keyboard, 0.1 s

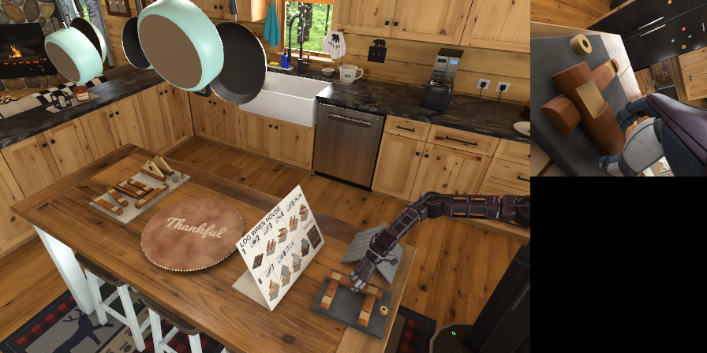R 330 1082 816, -43 90 11, -44 -11 -89, 42, tips 12 12 105, 20 66 105, 6 67 106, -8 34 54, -18 33 48. Base. Camera 2043, -1 58 82, 100 1 0

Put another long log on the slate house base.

> d1 r12 s1 x1
